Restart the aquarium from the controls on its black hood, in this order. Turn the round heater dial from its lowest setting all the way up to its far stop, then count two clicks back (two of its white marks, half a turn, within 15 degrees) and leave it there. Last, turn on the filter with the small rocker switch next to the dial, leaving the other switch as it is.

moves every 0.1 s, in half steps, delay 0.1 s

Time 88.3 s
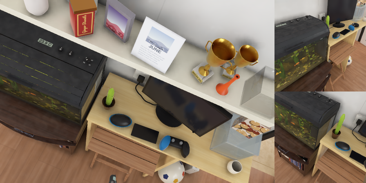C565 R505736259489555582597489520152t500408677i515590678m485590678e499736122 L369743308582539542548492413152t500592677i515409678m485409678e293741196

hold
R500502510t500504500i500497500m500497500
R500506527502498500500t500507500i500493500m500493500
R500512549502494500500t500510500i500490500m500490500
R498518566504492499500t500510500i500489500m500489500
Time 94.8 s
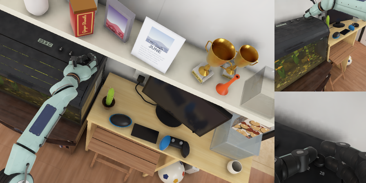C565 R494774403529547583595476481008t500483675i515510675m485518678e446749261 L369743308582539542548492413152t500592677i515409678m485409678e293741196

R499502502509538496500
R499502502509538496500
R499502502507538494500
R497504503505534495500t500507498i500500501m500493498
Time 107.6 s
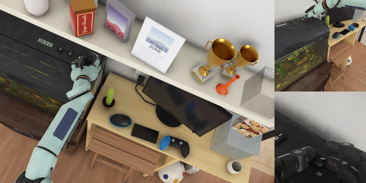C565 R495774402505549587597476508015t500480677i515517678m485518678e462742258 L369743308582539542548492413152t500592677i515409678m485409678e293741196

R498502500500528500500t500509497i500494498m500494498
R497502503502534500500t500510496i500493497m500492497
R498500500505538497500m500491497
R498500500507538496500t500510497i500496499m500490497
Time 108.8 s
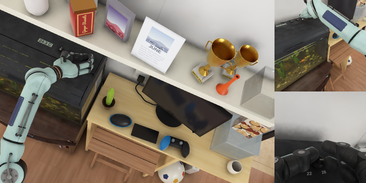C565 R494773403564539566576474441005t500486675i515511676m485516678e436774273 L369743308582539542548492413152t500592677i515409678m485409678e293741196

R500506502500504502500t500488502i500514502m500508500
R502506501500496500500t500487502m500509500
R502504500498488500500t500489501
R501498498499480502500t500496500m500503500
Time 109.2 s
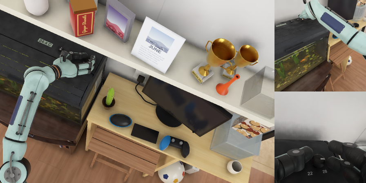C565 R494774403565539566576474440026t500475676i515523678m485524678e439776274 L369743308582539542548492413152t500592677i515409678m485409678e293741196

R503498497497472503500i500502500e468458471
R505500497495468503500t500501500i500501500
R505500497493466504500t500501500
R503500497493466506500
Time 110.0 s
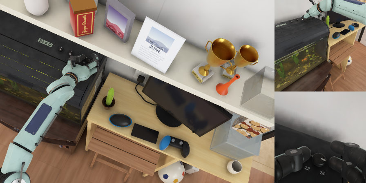C565 R495774403528548583595475483030t500473676i515525678m485525678e442751262 L369743308582539542548492413152t500592677i515409678m485409678e293741196

R504498499496468501500t500504500i500495500m500496500
R504498499498472500500i500494500
R501498498499480502500t500504500i500494500m500496500
R503498497499488502500t500504500i500495499m500496500
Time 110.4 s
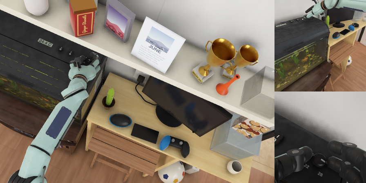C565 R495774403509549586597475504023t500476676i515521678m485522678e457743259 L369743308582539542548492413152t500592677i515409678m485409678e293741196

R502500500500496500500t500504500m500496500
R500500502500504500500t500504500i500498500m500496500
R500502500500512500500t500501500i500499500m500499500
R498502500500518500500t500504498i500496499m500498499
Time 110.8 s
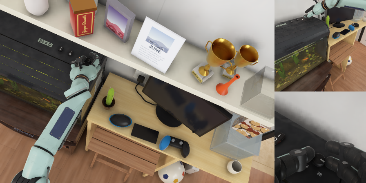C565 R495774403508550586597476505016t500480677i515517678m485519678e460742259 L369743308582539542548492413152t500592677i515409678m485409678e293741196

R498502500500526500500m500498499
R498502500502532500500m500497499
R498500500506534499500t500504499i500498499m500496499
R498500500509534496500t500505498i500497499m500495498
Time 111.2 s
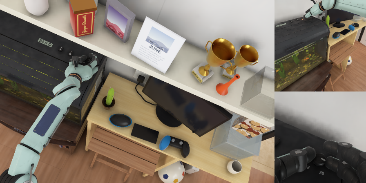C565 R494774403524549584596476486013t500481675i515514677m485519678e449747261 L369743308582539542548492413152t500592677i515409678m485409678e293741196

R498500500509534496500t500506498i500497499
R497500503509534496500t500507498i500497499m500494498
R497500503507534494500t500508497i500497499
R497500503507534494500t500508497i500497499m500493498
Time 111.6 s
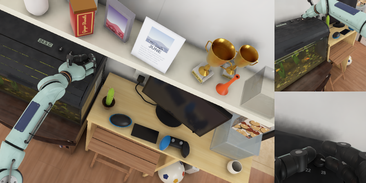C565 R494774403546543578589476462010t500482675i515511676m485518677e435759265 L369743308582540542548492413152t500592677i515409678m485409678e293741196

R499500502505532495500
R499502502503528497500t500507498i500497499m500491497
R499502502501522498500
R500502500502516500500t500507498m500492498
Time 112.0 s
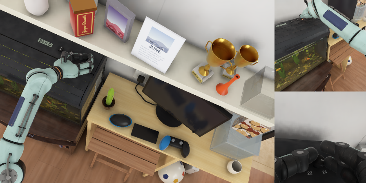C565 R494774403563539567578475442006t500485674i515508675m485517677e435773272 L369743308582539542548492413152t500592677i515409678m485409678e293741196

Ri500499500
R502502500500502500500t500506498i500500501m500493498
Rt500504499i500501501m500494498
Rt500502500i500502502m500495499
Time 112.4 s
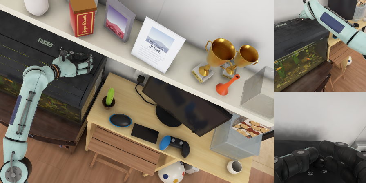C565 R494773403567538564574475438004t500485675i515507675m485517678e440776275 L369743308582539542548492413152t500592677i515409678m485409678e293741196

Ri500503501m500496499
Rt500499500i500505501m500498499
Rt500494501i500510502m500503500
Rt500489502i500515502m500507500
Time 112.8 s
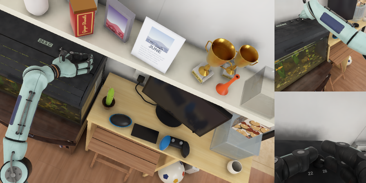C565 R494773403567538564574475438007t500484675i515511677m485518678e440776275 L369743308582539542548492413152t500592677i515409678m485409678e293741196

Rt500489501i500513501m500508500
Rt500491501
Rt500496500m500503500
Rt500499500
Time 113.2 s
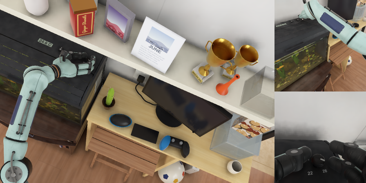C565 R494774403566539564574475438029t500473677i515525678m485525678e440776275 L369743308582539542548492413152t500592677i515409678m485409678e293741196

R500500500
R500502500500498500500
R498502500500494500500
R500502500500488500500
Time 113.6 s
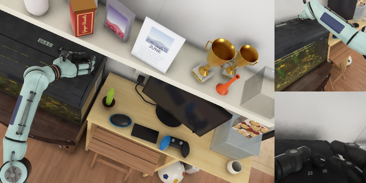C565 R494774403566539565575475439030t500472677i515525678m485525678e439776274 L369743308582539542548492413152t500592677i515409678m485409678e293741196

R501500498498484500500
R503500497497478503500e474470476
R505500497497472503500
R505500497495468503500
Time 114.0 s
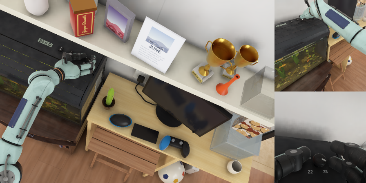C565 R494774403556541573583475451030t500472677i515525678m485525678e433771271 L369743308582539542548492413152t500592677i515409678m485409678e293741196

R503500497493468504500t500501500i500499500m500499500
R503498497493474504500t500504500i500496500m500495500
R501500498495478503500t500505500
R500498500497484503500t500505500i500495500m500495500
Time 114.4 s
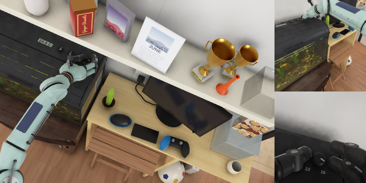C565 R494774403539545581592474470026t500475677i515524678m485523678e436758265 L369743308582539542548492413152t500592677i515409678m485409678e293741196

R502498500499490502500t500505500i500495500m500495500
Rt500505500m500496500
R500500500500502500500t500501500i500500499m500499500
R498500500502510500500t500503498i500498499m500497498
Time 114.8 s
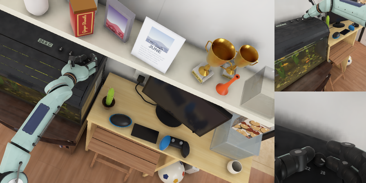C565 R494774403533546582594475476016t500480677i515518678m485519679e440753263 L369743308582539542548492413152t500592677i515409678m485409678e293741196

R498502500504516499500t500508496i500495498m500493497
R498502500506522499500t500510496i500493498m500491497
R498500500505526497500
R498500500505530495500i500496499m500490497
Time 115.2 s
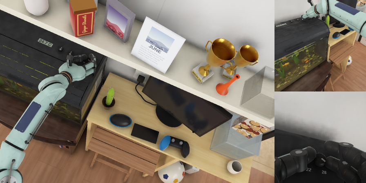C565 R494774403544543579590476464012t500482675i515514676m485519678e435759265 L369743308582539542548492413152t500592677i515409678m485409678e293741196

R498500500505530495500t500508497
R498500500505528497500m500489496
R498498500504524499500i500499500
R499498502502518500500t500509497
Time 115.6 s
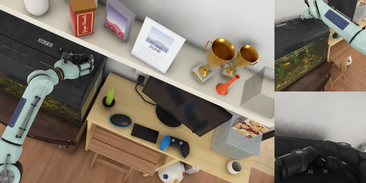C565 R494775403560540569580475445010t500482675i515511675m485519678e433772271 L369743308582540542548492413152t500592677i515409678m485409678e293741196

R498498500501514498500
R500500500
R502500500500502500500
hold
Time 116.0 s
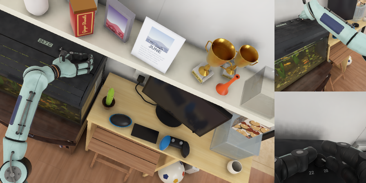C565 R494774403566539564575474439009t500483675i515511675m485519678e439776275 L369743308582539542548492413152t500592677i515409678m485409678e293741196

hold
R501500498500492500500
R501500498498484500500
R503500497497474503500
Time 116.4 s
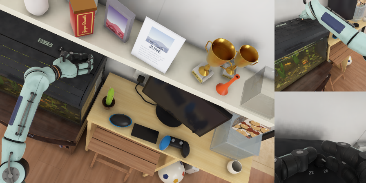C565 R494774403563539567577474442009t500483675i515511675m485519678e437776274 L369743308582539542548492413152t500592677i515409678m485409678e293741196

R505500497497468503500
R505500497495466505500
R507502496493466506500
R508502498491464504500e545426473
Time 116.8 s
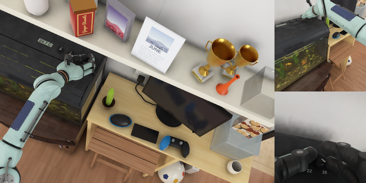C565 R494774403546543578589475461009t500483675i515511675m485519678e433764267 L369743308582539542548492413152t500592677i515409678m485409678e293741196

R506502499491464504500
R506502499491464504500
R506504499493464504500
R506504499495464503500
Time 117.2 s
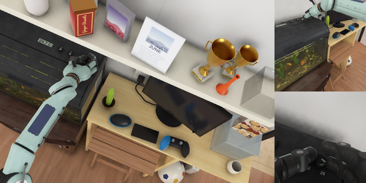C565 R494774403524548584596475487009t500483675i515511675m485519678e444750262 L369743308582539542548492413152t500592677i515409678m485409678e293741196

R506504499496462501500
R508504500500462500500i500499500m500488496
R508504498502462501500
R506506499505464503500
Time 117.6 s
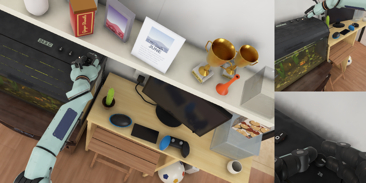C565 R494774402501549587596475513009t500483675i515510675m485519678e462742258 L369743308582539542548492413152t500592677i515409678m485409678e293741196

R506506501507464502500
R506506501509464502500t500507498
R506506501509464504500
R507504502507462504500
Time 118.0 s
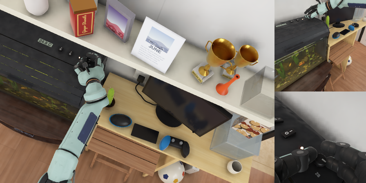C565 R495774402478543587590474535008t500483675i515510675m485519678e479741257 L369743308582539542548492413152t500592677i515409678m485409678e293741196

R507504502507464504500t500506498i500501500m500489497
R507504502505468503500t500505498m500490497
R505504503502474501500t500504498m500493498
R505504503500482502500t500501499m500498499
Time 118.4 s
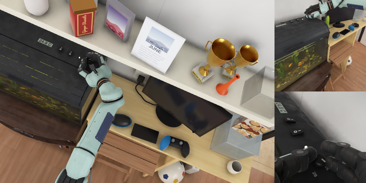C565 R495774402457539581580474555009t500483676i515510675m485519678e492750262 L369743308582539542548492413152t500592677i515409678m485409678e293741196

R502504501500490502500t500501500m500501500
R500504502500498500500t500499500
R500504502500504500500i500501500m500501500
R500502502500512500500t500499500m500501500
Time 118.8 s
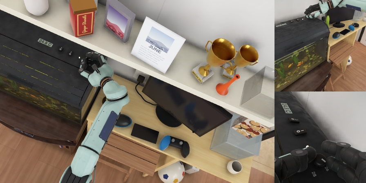C565 R495774402453539579577474559011t500481676i515511675m485520678e495757265 L369743308582539542548492413152t500592677i515409678m485409678e293741196

R498502500500520500500t500497500i500504500m500503500e461450476
R496500499497528497500t500493500i500510501m500507500
R496498499493534496500t500492500i500511502m500506500
R496496499491536498500i500510502m500503500
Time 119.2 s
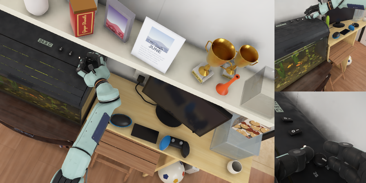C565 R495775402466541585585475546021t500476676i515516676m485524678e488748261 L369743308582539542548492413152t500592677i515409678m485409678e293741196

R496498499491538498500t500498500i500506502
R496498501489538497500i500504501m500499500
R494496501489536497500
R494496501493538498500
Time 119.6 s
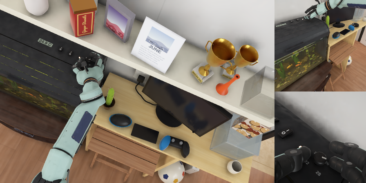C565 R495775402490547587594476524030t500472676i515524678m485526678e474741258 L369743308582539542548492413152t500592677i515409678m485409678e293741196

R496498501496538499500
R494498501498538499500
R495498503500538498500
R493500504504538499500
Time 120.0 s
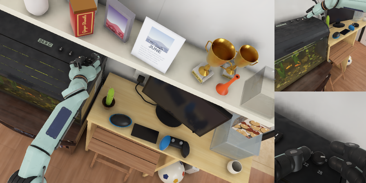C565 R495775402514550586597476498030t500473676i515525678m485526678e457743259 L369743308582540542548492413152t500592677i515409678m485409678e293741196

R492500502508538498500t500501500i500499500m500498500
R494500501507532496500t500504500i500496500m500495500
R494498501507526496500t500508500
R496500501505518497500t500504500i500496500m500495500
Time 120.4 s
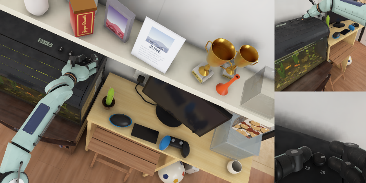C565 R495774403535546582593476474026t500475676i515523678m485523678e441753263 L369743308582540542548492413152t500592677i515409678m485409678e293741196

R496500501501510498500t500504500i500496500m500495500
R498500500500502498500t500503500i500496500
R500502500498494500500t500499500i500501500m500499500
R502502500496486501500t500502499i500499499m500498499
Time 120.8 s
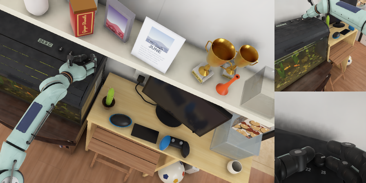C565 R494774403540545580592475469017t500480676i515519678m485519678e436758264 L369743308582539542548492413152t500592677i515409678m485409678e293741196

R504502499494480501500t500506497i500496498m500494497
R504502501495472503500t500511496i500492497m500491496
R506500499493464504500m500492497
R506500499494462501500i500496499m500491497
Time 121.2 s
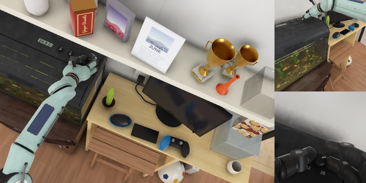C565 R494775403525548584596475485012t500482675i515515676m485519677e444750262 L369743308582539542548492413152t500592677i515409678m485409678e293741196

R506500499499460502500
R506500499500460502500i500499500m500490497e591472486
R506502499502460501500
R506502499506460501500
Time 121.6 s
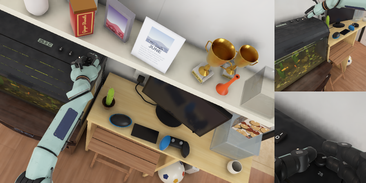C565 R494774403501549587596475513011t500483675i515512675m485519677e463741258 L369743308582539542548492413152t500592677i515409678m485409678e293741196

R506502499509462502500m500489497
R508502500509462504500
R506502501509460504500
R506502501509460504500
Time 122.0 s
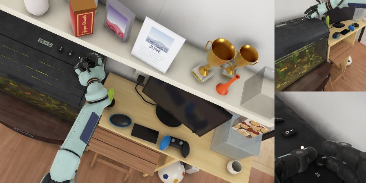C565 R495774402476544587589475537010t500482675i515512675m485519678e480742258 L369743308582539542548492413152t500592677i515409678m485409678e293741196

R507502502507462504500t500506498m500492498
R507502502503468503500t500502499m500497499
R505502503501476504500t500499500m500501500
R502502501i500501500
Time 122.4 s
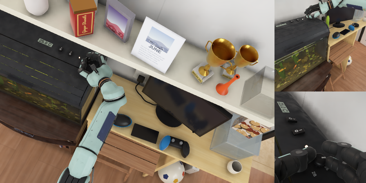C565 R495774402455540580578474557011t500481675i515512675m485519678e494753263 L369743308582539542548492413152t500592677i515409678m485409678e293741196

Ri500502500m500502500
R500502500502498500500t500500499
Rt500497500i500504500m500504500
Rt500494500i500508501m500505500
